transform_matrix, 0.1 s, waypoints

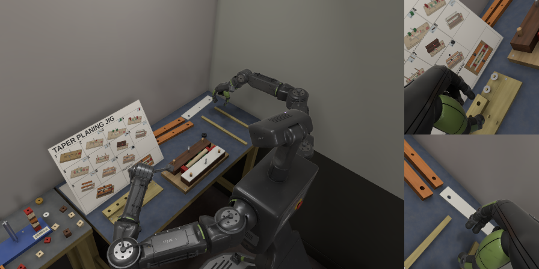R 593 -463 138, 0 1 -100, 98 20 0, 40, tips 15 19 124, 24 74 126, 6 75 125, -10 40 66, -22 39 59. L 469 198 139, 1 0 -100, -87 50 -1, 17, tips 15 -25 124, 15 -68 125, 6 -44 75, -10 -40 66, -22 -39 60. Base. Camera -189 710 1204, 44 -58 -68, -75 -65 7
right matrix: -0.196 0.981 -0.005 0.593 0.980 0.196 0.009 -0.463 0.010 -0.003 -1.000 0.138; gripper: 0.040; thumb: 0.015 0.019 0.124; index: 0.024 0.074 0.126; middle: 0.006 0.075 0.125; ring: -0.010 0.040 0.066; little: -0.022 0.039 0.059
left matrix: -0.501 -0.866 0.006 0.469 -0.866 0.501 -0.002 0.198 -0.001 -0.006 -1.000 0.139; gripper: 0.017; thumb: 0.015 -0.025 0.124; index: 0.015 -0.068 0.125; middle: 0.006 -0.044 0.075; ring: -0.010 -0.040 0.066; little: -0.022 -0.039 0.060
base: 0.000 0.000 0.000

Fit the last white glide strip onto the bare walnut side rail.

right matrix: 0.096 0.995 -0.002 0.613 0.995 -0.096 0.001 -0.490 0.001 -0.002 -1.000 0.137; index: 0.024 0.075 0.125; little: -0.021 0.039 0.059
left matrix: -0.497 -0.868 0.005 0.470 -0.868 0.497 -0.001 0.198 -0.001 -0.005 -1.000 0.138; thumb: 0.015 -0.024 0.124; index: 0.015 -0.069 0.125; middle: 0.006 -0.044 0.076; ring: -0.010 -0.040 0.065; little: -0.021 -0.039 0.060
base: -0.001 0.000 0.000
